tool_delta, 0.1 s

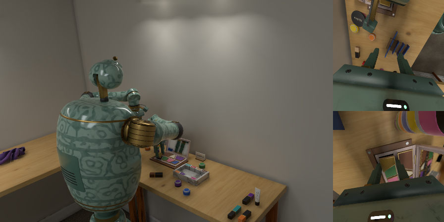R -94 803 1620, 7 100 0, 67 -5 74, 40. L -230 653 1686, 1 100 0, -68 0 -74, 52. Base. Camera 837, -2 31 95, 100 7 0

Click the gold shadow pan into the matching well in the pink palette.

R497499506499500499490 L500500500500500500500
